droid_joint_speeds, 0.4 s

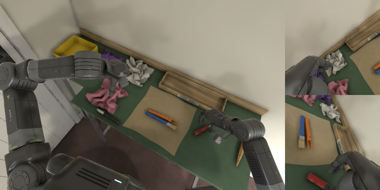R joints 90 52 -70 94 93 -66 -14, 563 -201 61, 0 0 -100, 59 81 0, 27, tips 15 27 124, 23 68 125, 6 69 125, -10 40 65, -21 39 59. L joints 120 51 -73 117 82 -98 64, 469 192 231, 0 0 -100, -100 0 0, 96, tips 15 12 123, 21 -106 124, 4 -106 125, -13 -107 122, -28 -104 102. Torso joints 174. Base. Camera 164 -59 775, 47 23 -85, 49 -87 4

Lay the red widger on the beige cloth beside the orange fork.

[-0.07, 0.01, 0.00, -0.04, 0.01, 0.05, -0.10, 0.66, 0.000, 0.000, 0.000, 0.000, 0.000, 0.000, 0.000, 0.000, 0.000, 0.000, 0.000, 0.003, -0.003, 0.000, 0.000, 0.00, 0.00, 0.00, 0.00, 0.00, 0.00, 0.00, 0.00, 0.000, 0.000, 0.000, 0.000, 0.000, 0.000, 0.000, 0.000, 0.000, 0.000, 0.000, 0.000, 0.000, 0.000, 0.000, 0.000, 0.000, 0.000, 0.000]
